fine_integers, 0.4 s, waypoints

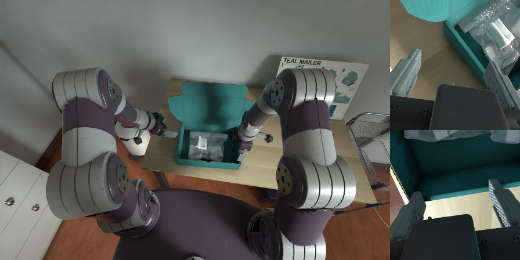R 407 -130 828, 1 0 -100, 100 8 1, 94. L 432 207 886, 44 -40 -80, -67 -74 0, 94. Base. Camera 12 12 1538, 54 9 -83, 17 -99 0
40719,-12959,82833,21324,23001,78,9385,43189,20725,88626,25996,-9987,8573,9364,0,0,0

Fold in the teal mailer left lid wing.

40659,-12979,81741,21320,22986,103,9400,48974,19764,88067,26007,-9610,8971,9364,-1,1,0
